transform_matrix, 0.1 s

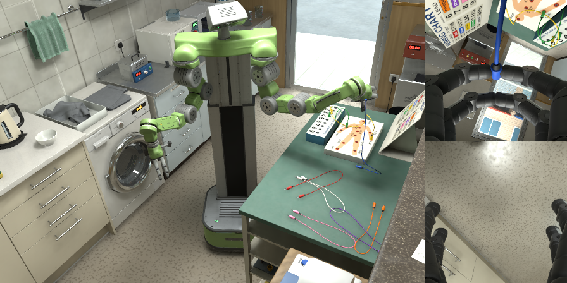R 398 -342 912, -2 3 -100, 87 48 0, 126, tips 18 -74 147, 18 74 147, -18 74 147, -18 -74 147. L 197 671 1181, -71 42 -57, -26 -90 -33, 6, tips 18 11 130, 18 -12 131, -18 -6 130, -18 5 130. Base. Camera 1859 183 2111, -81 -13 -57, -10 99 -9
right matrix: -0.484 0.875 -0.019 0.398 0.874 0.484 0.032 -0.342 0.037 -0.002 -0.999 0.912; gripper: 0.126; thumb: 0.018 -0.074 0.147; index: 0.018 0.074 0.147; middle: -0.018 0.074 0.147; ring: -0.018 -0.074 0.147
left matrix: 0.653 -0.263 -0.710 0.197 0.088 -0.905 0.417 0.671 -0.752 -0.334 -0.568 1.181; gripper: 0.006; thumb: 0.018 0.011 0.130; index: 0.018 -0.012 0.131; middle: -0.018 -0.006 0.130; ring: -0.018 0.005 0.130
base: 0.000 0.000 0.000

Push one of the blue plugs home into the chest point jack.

right matrix: -0.484 0.875 -0.018 0.398 0.874 0.484 0.032 -0.342 0.037 -0.001 -0.999 0.912
left matrix: 0.627 -0.324 -0.709 0.215 0.069 -0.883 0.464 0.669 -0.776 -0.340 -0.531 1.229; gripper: 0.000; thumb: 0.018 0.007 0.127; index: 0.018 -0.004 0.127; middle: -0.018 0.001 0.126; ring: -0.018 -0.002 0.126
